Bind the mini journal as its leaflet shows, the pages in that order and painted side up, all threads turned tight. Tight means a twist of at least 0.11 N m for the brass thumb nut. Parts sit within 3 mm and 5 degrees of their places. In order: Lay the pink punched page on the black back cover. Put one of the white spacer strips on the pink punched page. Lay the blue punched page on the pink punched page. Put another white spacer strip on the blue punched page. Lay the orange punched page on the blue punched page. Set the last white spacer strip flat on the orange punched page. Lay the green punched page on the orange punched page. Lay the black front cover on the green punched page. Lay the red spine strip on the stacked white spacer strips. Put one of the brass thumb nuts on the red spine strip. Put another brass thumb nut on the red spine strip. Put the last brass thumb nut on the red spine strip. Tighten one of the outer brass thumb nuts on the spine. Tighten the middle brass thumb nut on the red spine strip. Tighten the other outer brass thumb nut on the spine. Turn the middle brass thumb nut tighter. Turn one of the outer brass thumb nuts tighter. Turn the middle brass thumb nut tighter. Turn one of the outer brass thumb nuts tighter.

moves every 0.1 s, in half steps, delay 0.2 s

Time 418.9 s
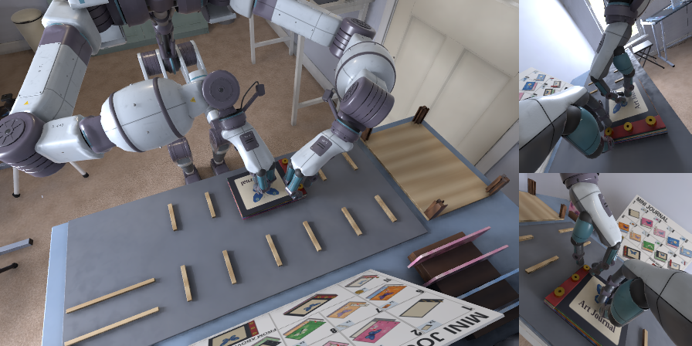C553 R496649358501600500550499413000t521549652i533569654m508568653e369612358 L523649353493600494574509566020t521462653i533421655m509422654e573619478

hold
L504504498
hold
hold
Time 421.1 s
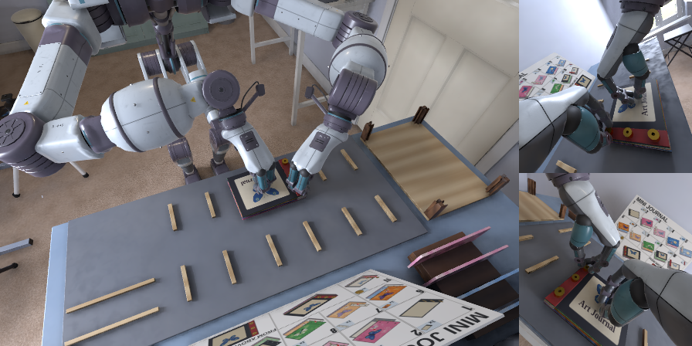C553 R496649358501600500550499413000t521549652i533569654m508568653e369612358 L523649354494599492557511581000t520453653i534426655m508441651e576618484

L500502493500534500500
L500502493500538500500
L498502492500538500500t506470487i497521492e487500465
L498502492502538501500
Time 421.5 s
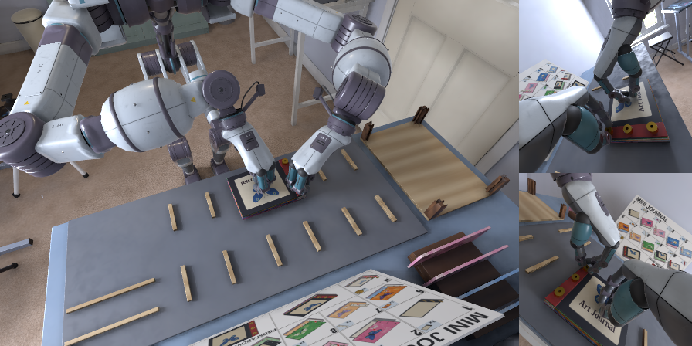C553 R496649358501600500550499413000t521549652i533569654m508568653e369612358 L523649354493599492570511571000t520452652i534425655m508442650e575619481

L498502492502540501500
L497502493502540501500
L497502493500538500500
L497502493500538500500t507469487i495521492m500506497
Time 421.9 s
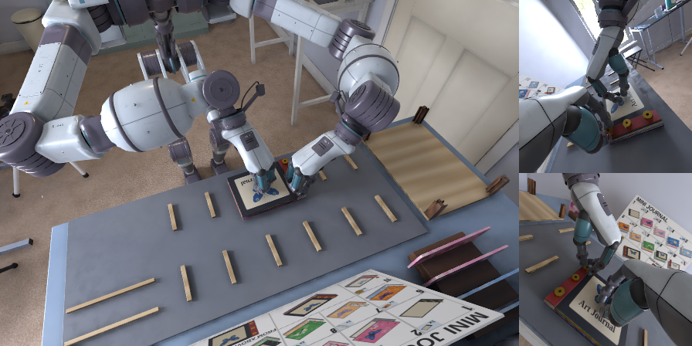C553 R496649358501600500550499413000t521549652i533569654m508568653e369612358 L523649353490599494587511549000t520452652i535426655m508442650e572620474

L497502493503540499500e479490455
L497502493503540499500
L496502495501530498500
L498502496500516500500
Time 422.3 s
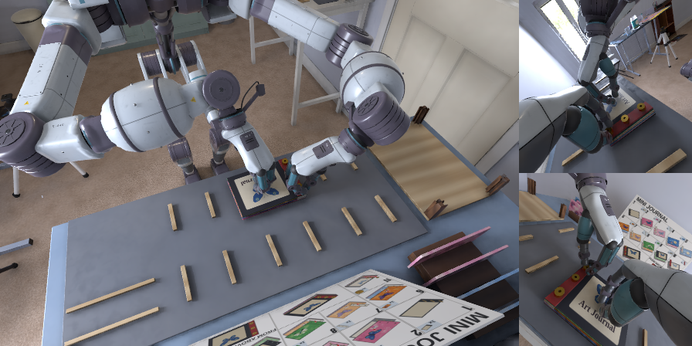C553 R496649358501600500550499413000t521549652i533569654m508568653e369612358 L523649353489599497596511524000t521453653i534425655m508442650e568619465

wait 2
Lt504476491i497517494m499504498
Lt501492497i499506498m500501499
Lt500501500i500499500m500499500
hold
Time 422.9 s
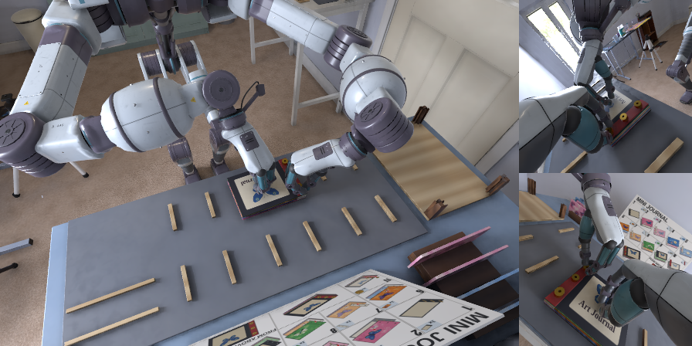C553 R496649358501600500550499413000t521549652i533569654m508568653e369612358 L523649353489599498598511514000t521453653i534425655m508443650e566619461

Li500499500m500499500
Lt500499500i500499500m500498500
Lt500501499i500497500m500497500
Lt500505499i500495499m501489501
Lt500508499m501485503
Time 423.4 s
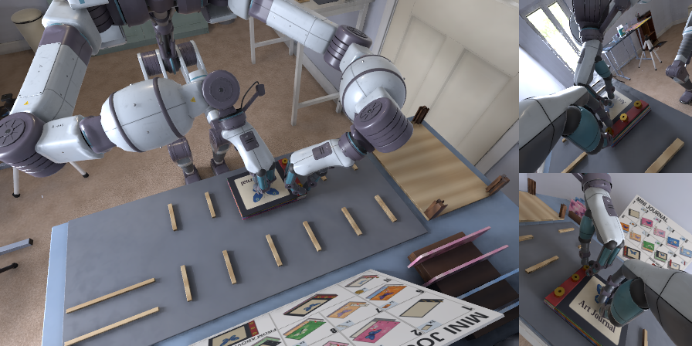C553 R496649358501600500550499413000t521549652i533569654m508568653e369612358 L522649353489599498598511514004t521456653i534423656m508441650e566619461

Li499498499m501486503
Lt500502501i499501500m500491503
Li500503500
L502504497502498501500i500503500
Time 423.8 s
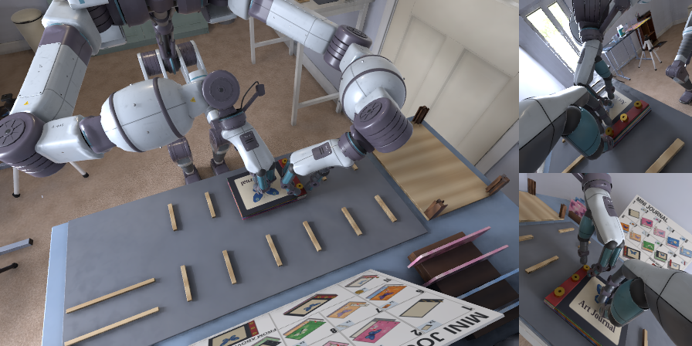C553 R496649358501600500550499413000t521549652i533569654m508568653e369612358 L522649353489599498598511514020t521463652i534419655m509427653e565619461

L501504498503482499500
L503504499501462498500m500499500
L506504502500442500500
L506502502499428502500e540498584
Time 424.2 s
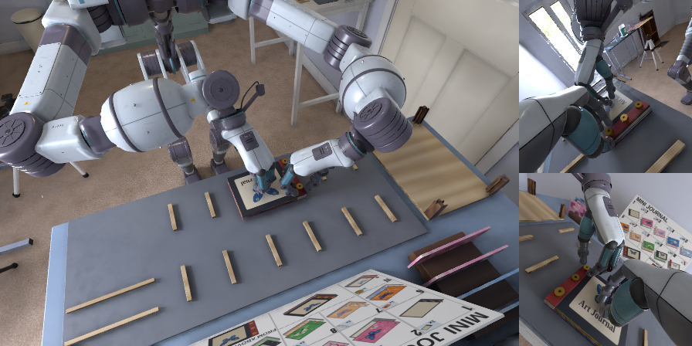C553 R496649358501600500550499413000t521549652i533569654m508568653e369612358 L522649352489599498598511519020t521463654i534422655m509423654e566619462

L505502503497424501500
L503500502497430501500
L501504503499446502500
L500504500499462502500
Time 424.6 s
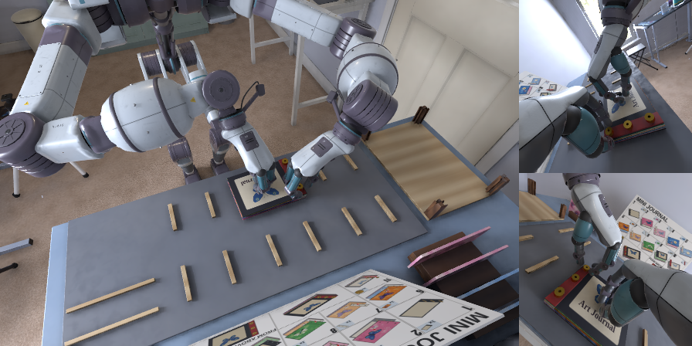C553 R496649358501600500550499413000t521549652i533569654m508568653e369612358 L523649353492600494579510561020t521462654i534422655m509422654e573618476

L501504498497480501500
hold
hold
hold
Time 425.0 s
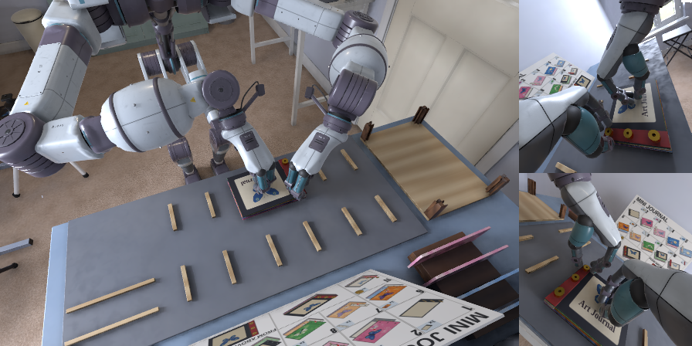C553 R495649358501600500550499413000t521549652i533569654m508568653e369612358 L523649353494599491557510581020t521462654i534422655m509422654e576618484

hold
Lt500497500i500501500m500501500
Lt500494500i500505500m500504500
hold
Lt500494500i500505500m500504500
Lt500499500i500500499m500505501
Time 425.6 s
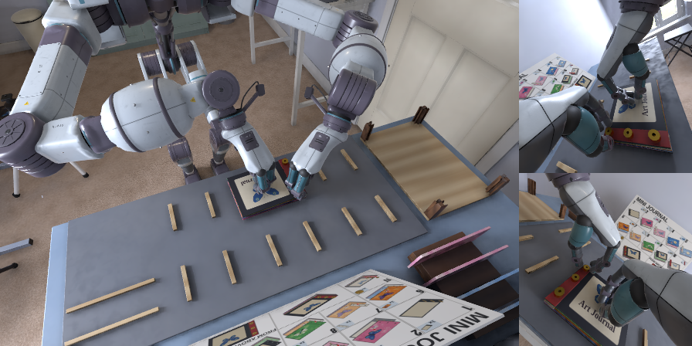C553 R496649358501600500550499413000t521549652i533569654m508568653e369612358 L523649354494599491557511581016t521460654i534423655m509423654e576618484

Lm500504500
Lm500505500
Li500499500m500506499
Li500499501m500505500
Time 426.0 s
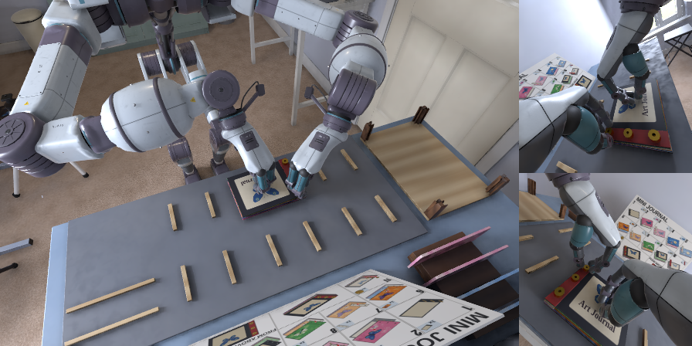C553 R496649358501600500550499413000t521549652i533569654m508568653e369612358 L523649354494599491557511581010t521458654i534425654m509429655e576618484

Lt501493498i499501500m500502499
Lt502482494i499506498m499504497
Lt503474490i498511496m499508495
Lt503477491m499507496
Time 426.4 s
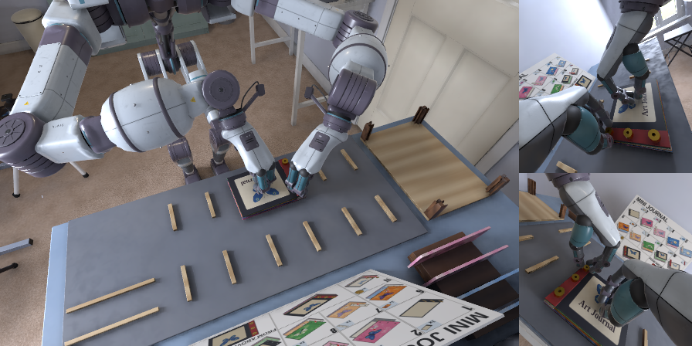C553 R496649358501600500550499413000t521549652i533569654m508568653e369612358 L523649354494599491557511581008t521457654i534424655m509434654e576618484

Lt503476491i498512496m499505497
Lt504474489i498514495m499505497
Lt505471487i498516494m500506496
Lm500505497
Lt505471487i497517494m500505497
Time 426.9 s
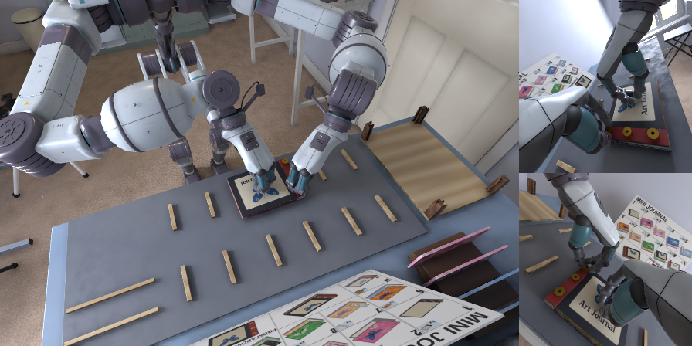C553 R496649358501600500550499413000t521549652i533569654m508568653e369612358 L524649354494599491557511581000t520453652i534424654m508440650e576618484

hold
Lt505471488
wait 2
L499502494500502500500
L498502492500514500500
L498502492502526501500t505470487i497518493m499506497
L498502492502532501500
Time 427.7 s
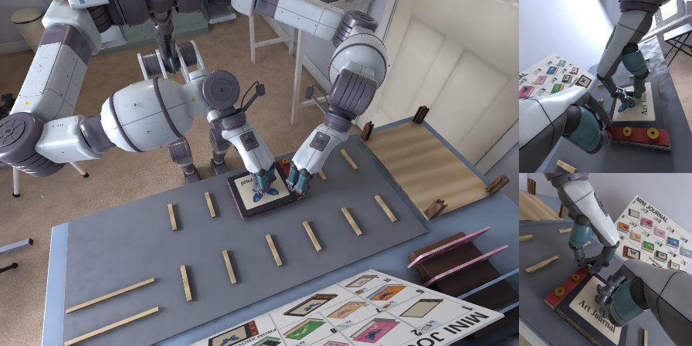C553 R495649358501600500550499413000t521549652i533569654m508568653e369612358 L524649354494599491557511581000t521452652i534424654m509441650e576618484

L498502492500534500500e490500472
L498502492500534500500
L497502493500534500500
L497502493502534501500
